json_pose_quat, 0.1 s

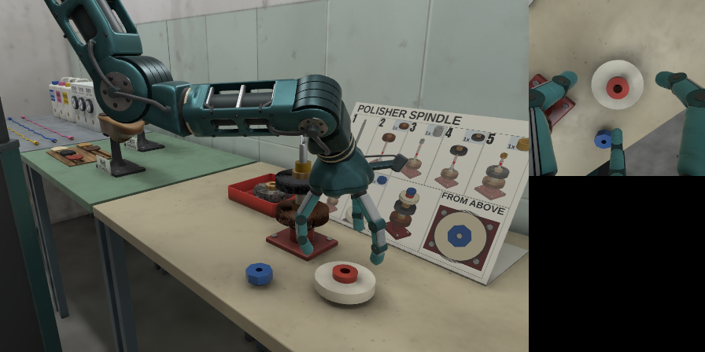R 548 -38 95, 13 -1 -99, -47 -88 -6, 111, tips 0 -65 153, 55 32 153, -55 32 153. Base. Camera 433 -603 389, -3 95 -31, 100 3 -1
{"arm": {"position": [0.548, -0.038, 0.095], "rotation": [0.013, -0.968, 0.242, -0.064], "gripper": 0.111, "thumb": [0.000, -0.065, 0.153], "index": [0.055, 0.032, 0.153], "middle": [-0.055, 0.032, 0.153]}, "base": [0.000, 0.000, 0.000]}

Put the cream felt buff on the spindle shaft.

{"arm": {"position": [0.549, -0.040, 0.077], "rotation": [0.000, -0.969, 0.247, -0.013]}}
